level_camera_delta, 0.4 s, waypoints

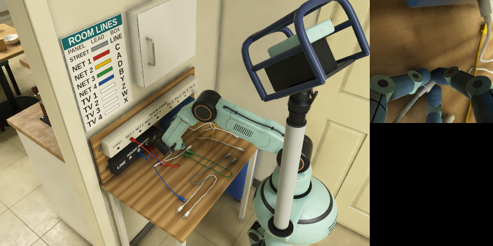R -41 1176 1244, 24 60 76, 93 -36 -1, 8, tips 0 -10 147, 8 5 146, -12 11 147. Base. Camera 1200, 0 64 76, 100 1 0

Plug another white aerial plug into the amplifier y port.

R500483500500500500492t500507497i500500501m506489495 B500500500
